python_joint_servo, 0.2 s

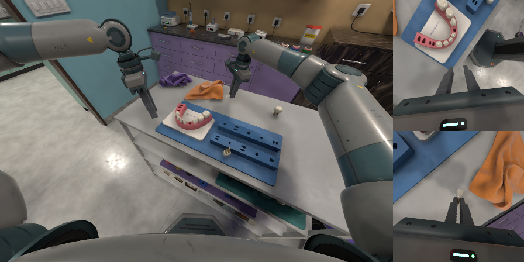R joints 89 22 -86 60 -92 89 -71, 782 -171 58, 5 5 -100, 94 33 6, 9. L joints 109 47 -99 114 -69 83 -7, 524 196 147, -8 -16 -98, -95 -30 12, 32. Torso joints 651. Base. Camera 133 4 511, 63 3 -77, 5 -100 0
right.servo_j([1.556, 0.378, -1.495, 1.045, -1.608, 1.552, -1.243])
right.gripper.move(0.009)
left.servo_j([1.895, 0.817, -1.731, 1.987, -1.204, 1.443, -0.119])
left.gripper.move(0.032)
torso.move(0.651)
base.move(0.000, 0.000, 0.000)

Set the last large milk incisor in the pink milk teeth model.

right.servo_j([1.555, 0.480, -1.437, 1.376, -1.581, 1.506, -0.792])
right.gripper.move(0.000)
left.servo_j([1.879, 0.706, -1.708, 1.772, -1.013, 1.395, 0.052])
torso.move(0.652)
